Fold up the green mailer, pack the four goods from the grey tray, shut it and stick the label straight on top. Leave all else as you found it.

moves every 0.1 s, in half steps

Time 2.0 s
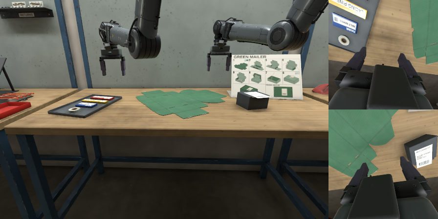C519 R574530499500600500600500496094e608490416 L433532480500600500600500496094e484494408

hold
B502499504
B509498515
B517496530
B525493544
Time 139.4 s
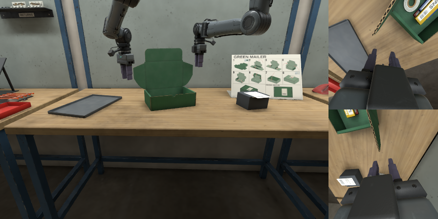C519 R553528536501600498469502595030e598475459 L448538489500600503569502428034e472452411

L492484537496534500500
L493478533496534502500
L491474529496534502500
L489470529496534500496
L487468529496534500500
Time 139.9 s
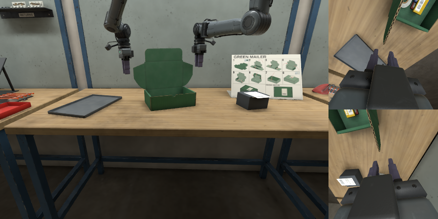C519 R553528536501600498469502595030e598475459 L445531498501600499542499409030e471437427

L490470525496530500500e507460535
L496482516498518500500e505484515
Le502496504
hold
hold
hold
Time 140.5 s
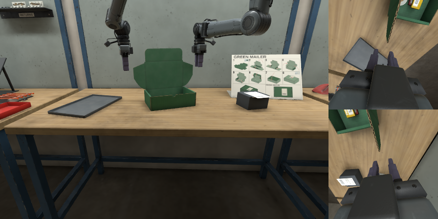C519 R553528536501600498469502595030e598475459 L444528501501600498531498405030e472431432

R473500489500500500497 L525502506500502500497e511524489
R446500481500500500496 L553500515500502500496e521538486
R438500478 L565502516e527530495
R444500480 L559500518
R465500487500500500497 L535500511500500500497
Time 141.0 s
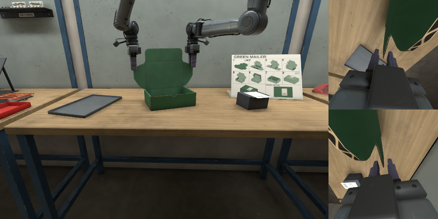C519 R541528532501600498469502595026e596474461 L456528505501600498530498405026e477438430

R488500497 L512500503
hold
R500500500500500502497 L500500500500500500497
hold
R500500498500500500497 L500500500500500500497
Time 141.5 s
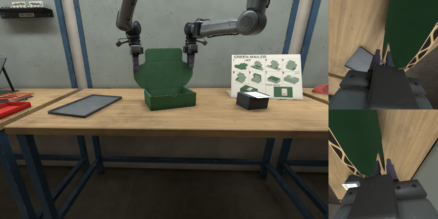C519 R539528531500600498470502595020e595474461 L458528505500600498530498405020e477438430

hold
R500500500500500500497 L498500500500500500497
hold
R500500500500500500497 L500500500500500500497
hold
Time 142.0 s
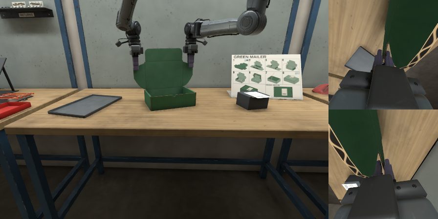C519 R539528531500600498469502595011e595474461 L458528505500600498530498405011e477438430

R500500500500500500497 L500500500500500500497
hold
R500500500500500500497 L500500500500500500497
hold
R500500498500502500500 L500500498500498500500
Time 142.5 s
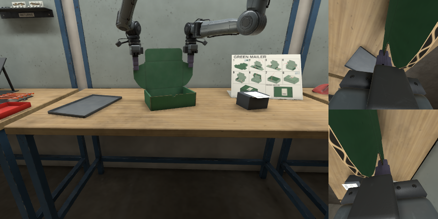C519 R539528531500600498470502595002e595474461 L458528505500600498530498405002e477438430

R503500490502514500500 L503500490504484500500
R506500480506528501500 L508500481506470501500
R506502475508536503500 L510502475508464501508
R504502476506538503500 L512502477508464501500
R502502478506536503500 L512502479506464501500
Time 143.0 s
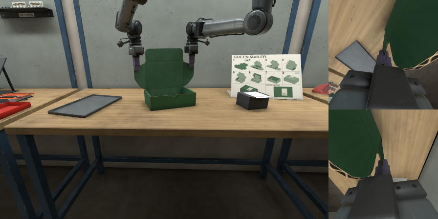C519 R540528527499600503494497600002e601475458 L460528500499600503554504416002e478450419

R502502478506536505500 L512502481506464499500
R502502476506536505500 L514502481508462499500
R498502476506536505500 L514504481508462499500
R498504476506536505500 L516504483508464499500
R496504478505536507500 L516504483508464499500
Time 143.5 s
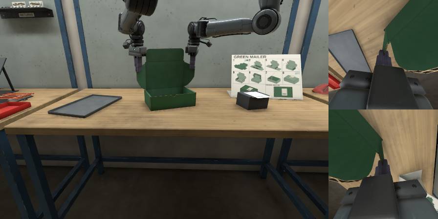C519 R541529520497599510529491595002e608474455 L463529495497599510579509439003e484460408

R496506478505536507500 L518506484510464497500
R494506477507536507500 L518506484510464497500
R494506477507536509500 L517506486510464497500
R494506477505536509500e505500494 L519506488510464497500
R492508479505536509500 L517508488510466497500
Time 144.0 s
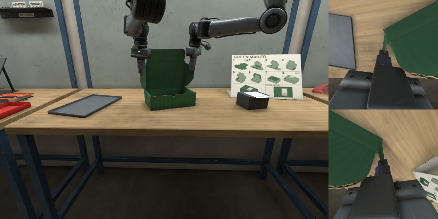C519 R539530514494598518560489579002e613474454 L468531491494598518595511471003e490467396

R490508479505534511500 L517508488511466495500
R490508481505534511500 L519508490511466493500
R490508481505534511500 L519508490511466495500
R490508483505534511500 L519508492511466495500
R488508483505534513500 L521508492511466493500
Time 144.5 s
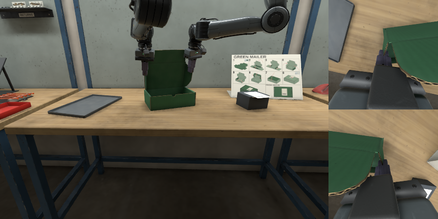C519 R537532509492596526584493554002e612474450 L473533488491596526600508505003e494471387

R488508483507534513500 L519508494513466491500
R490510483509534515500 L519510492515468491500
R490512483509530515500 L519512492517470494500
R492514481513526515500 L517514490518472496500
R498522480521516514500 L513522485526482501500
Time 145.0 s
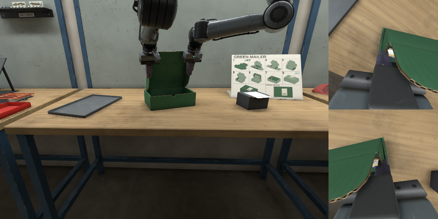C519 R534535504488592538596502527002e609472437 L478535486488592537594499535003e497473377

R504532476529508513500 L512530479534492505500
R508536475533502513500 L510536475535498509500
R508538475535500513500 L508538477535500511500
R508538481535500511500 L506538480535502511500
R506540482533498509500 L504540482533502511500
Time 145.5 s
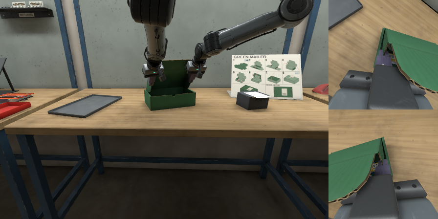C519 R535545498480573565597506524002e616469428 L481545481479573565593494536003e497473360

R505542486533498509500 L503540486533502511500
R505540488533498509520 L503538488531500511520
R503524492520498506500 L501524492519500508500
hold
hold
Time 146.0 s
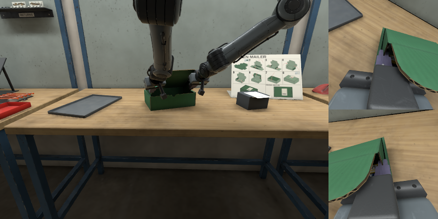C519 R536552496474555579596506527007e613469428 L481552478474556579594494534005e500473359

L500500500
hold
R502500496 L502500496
R506490478 L506490478
R512478459 L512480457
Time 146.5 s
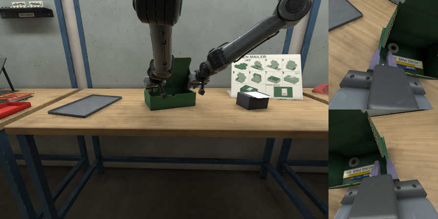C519 R537551495474556579596506527022e614469427 L482551477474556579594494534023e500473356

R518468441 L518470443
R520464444 L519462446
R511476467 L511474467
R503492490 L503492490
hold
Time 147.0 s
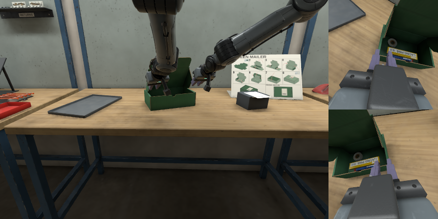C519 R540544484474556579596506527022e619465420 L485545466474556579594494534023e500470344

hold
hold
hold
hold
L500500502
hold
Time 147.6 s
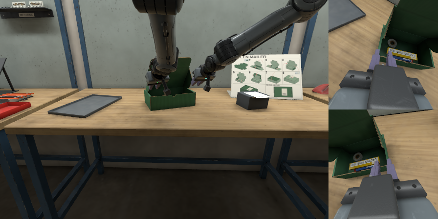C519 R540544484474556579596506527022e619465420 L485545466474556579594494534023e501470344

hold
hold
R524488524498486496503 L508470503493510509507
R545476551497472492506 L513442507488522519514
R558472562497466490500 L519432514486524521500
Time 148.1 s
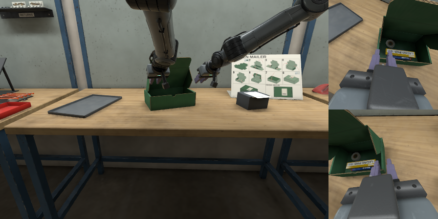C519 R547541491467558574592502540022e630463425 L487536467477558578597505524023e498469342

R549472557497464490509 L517432512484524521521
R539478556497464490500e593470593 L515432510484524521500
R527486557495466489505 L517432510486524521514
R512496557495466489500 L517434512486524523500
R498504558495466489504 L515438512486524523507
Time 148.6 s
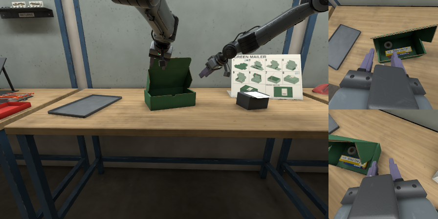C519 R554538506451565557574496568038e653456450 L492518470482565573596527500057e490467341

R484512559497466492500 L515444515486524521500
R474518558497464492503 L516452520486524521508
R472520560495464489500 L518460522484524521500
R472522560495466489503 L518466526484524521507
R470522557495466489500 L515474528486524521500
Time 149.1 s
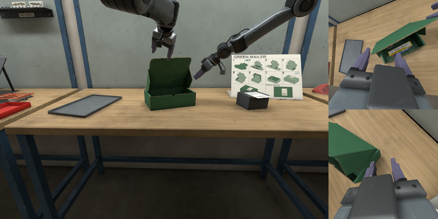C519 R547543522441572537547493588044e652454474 L496506476484572567586544473073e484468350

R469522555495466489503 L515478530486524521507
R468522557495466489500 L517482532486524521500
R469522555495466489503 L517484532486524521507
R463522551495466489500 L517486532484524521500
R456522544495466489503 L517486534484524521507
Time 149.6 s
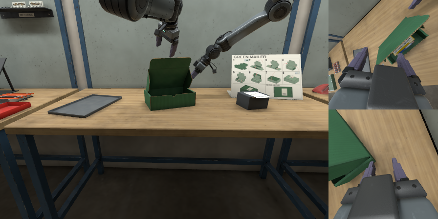C519 R538549537440579515516493599053e638455494 L501501484484578560567554448093e480469365

R441524530495464489500 L517484534486524521500
R428526517495466489503 L515486530486522521500
R412524499497470490500 L508492517491514513500
R403524483497472490500 L503498506
R398524470497474492500
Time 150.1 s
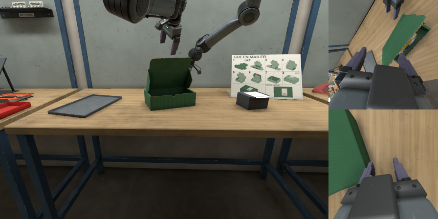C519 R515556538446584495485497599056e608458505 L504499490482581556552556436094e479468376

R401522468497478494504
R412520471499482494500
R426518473499484494500
R440514478499486494500
R465506491
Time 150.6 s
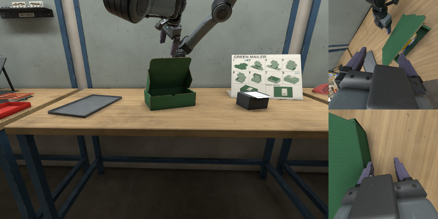C519 R493560531452586485469500595060e573453505 L503499490482581556553556436094e479468376

R490502499
hold
hold
R501506492 L497510508
R506512484 L497520514
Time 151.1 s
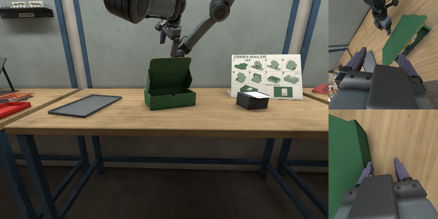C519 R494562530452587485470500595060e571453504 L503501491482581556553556436094e479468376

R508512485 L497520514
R503506490 L497514510
R501502494 L497510508
L500510504
L503518492
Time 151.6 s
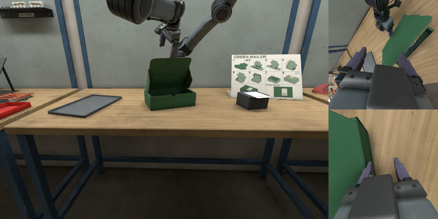C519 R494563528452587485470500595059e573454503 L503503492482581556553556436094e481468378

L506530482
L506538480504500500500
L504538484
L503540486508498503500
L503542486510498503500
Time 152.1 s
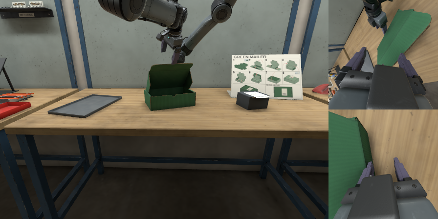C519 R494563529452587486470499595059e573454503 L505511486482581556553556436094e477467374

R503502492 L503540490512500503500
L503540492514500505500
L500538496516500506500
L500538500518500506500
L498538500518500506500
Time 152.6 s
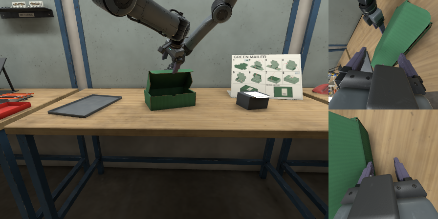C519 R494562528452587485470499595059e573454504 L506521483480574564550564442094e471464374

L498536500518500506500
L498536500516500506500
L498536504512500503500
L495536510
L495532512
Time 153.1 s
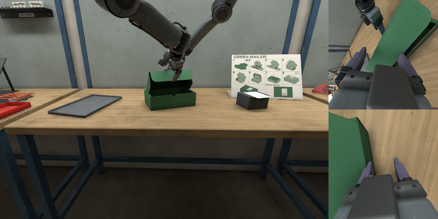C519 R494563528452587485470500595059e573454503 L505531484478567571549570448094e473465374

L494524516496498500500
L492518521488498499500
L492516525482500496500
L491516527477500494500
L492516525471500491500
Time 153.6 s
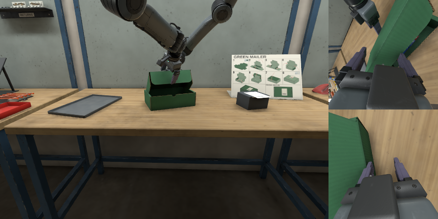C519 R494563528452587485470500595059e573454503 L504536490481579559552559438094e476466379

L492518519469500489497
L495518510473500491500
L500518502477498494500
L500518502480498494496
L500520500480500494495
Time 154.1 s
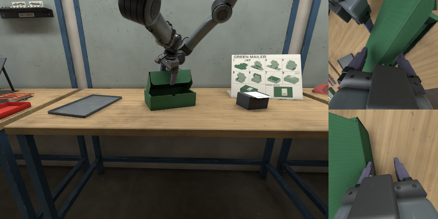C519 R494563528452587485470500595059e573454503 L503541492488591539556538427086e486469385

L500524498475500494500
L500528496471500491497
L503534494467500489500
L505540486465498487500
L505524492479498490500
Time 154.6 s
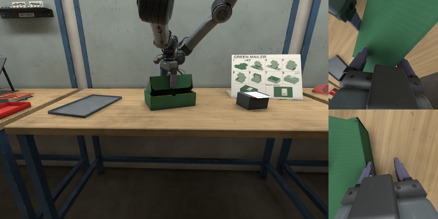C519 R494563528452587485470500595060e573454503 L503547492494599515558515420084e496468397

L505512494
hold
hold
L505516494506498499503
L505526490516498504500
